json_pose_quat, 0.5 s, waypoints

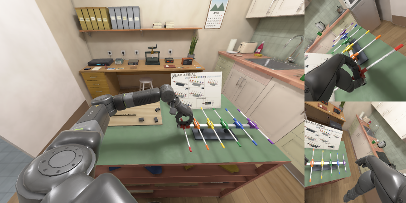R 444 -130 519, 0 0 -100, 100 0 0, 96, tips 15 -12 123, 21 106 124, 4 106 125, -13 107 122, -28 104 102. L 490 164 98, 0 -1 -100, -60 80 -1, 29, tips 15 -25 124, 24 -69 125, 6 -70 125, -10 -42 56, -22 -41 51. Base. Head 38 36. Camera 74 55 557, 62 50 -61, 62 -79 -2
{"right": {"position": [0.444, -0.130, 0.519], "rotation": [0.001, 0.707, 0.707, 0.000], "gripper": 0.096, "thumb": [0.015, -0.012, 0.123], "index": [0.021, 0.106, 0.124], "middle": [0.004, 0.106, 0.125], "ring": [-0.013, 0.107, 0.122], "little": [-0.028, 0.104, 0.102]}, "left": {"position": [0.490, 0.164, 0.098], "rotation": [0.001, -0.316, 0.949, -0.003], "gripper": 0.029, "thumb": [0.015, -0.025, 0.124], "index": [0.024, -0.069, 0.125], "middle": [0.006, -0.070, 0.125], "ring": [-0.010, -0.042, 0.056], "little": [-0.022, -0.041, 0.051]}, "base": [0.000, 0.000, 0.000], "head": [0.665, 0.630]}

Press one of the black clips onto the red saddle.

{"right": {"position": [0.442, -0.130, 0.520]}, "left": {"position": [0.488, 0.164, 0.085], "rotation": [0.000, -0.316, 0.949, -0.002], "gripper": 0.014, "thumb": [0.020, -0.067, 0.106], "index": [0.021, -0.049, 0.118], "middle": [0.006, -0.051, 0.117], "ring": [-0.010, -0.043, 0.056], "little": [-0.022, -0.042, 0.051]}}
